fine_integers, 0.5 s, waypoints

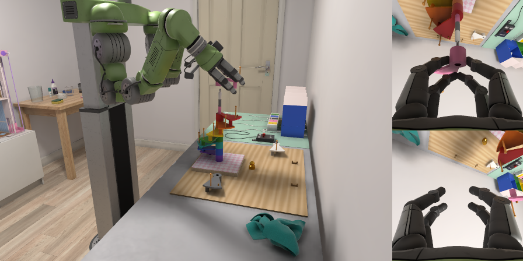R 581 -286 1169, 61 36 -71, -50 86 0, 44, tips 18 -30 146, 18 30 147, -18 29 146, -18 -30 146. L 494 -77 1164, 62 13 -77, -19 98 2, 23, tips 18 20 145, 18 -20 146, -18 -4 146, -18 5 146. Base. Camera 762 -1156 1310, -32 89 -31, 94 33 -1
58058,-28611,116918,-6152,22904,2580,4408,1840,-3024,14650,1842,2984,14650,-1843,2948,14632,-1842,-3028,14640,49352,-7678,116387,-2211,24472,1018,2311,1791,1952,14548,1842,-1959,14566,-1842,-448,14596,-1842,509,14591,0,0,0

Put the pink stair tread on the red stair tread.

58053,-28639,116913,-6150,22907,2585,4397,1840,-3034,14696,1842,3019,14642,-1842,2929,14633,-1842,-3047,14640,49354,-7711,112595,-2815,24246,1189,825,1889,-200,13555,2042,1240,12969,-1842,2760,12452,-1842,-2668,12523,0,-11,3
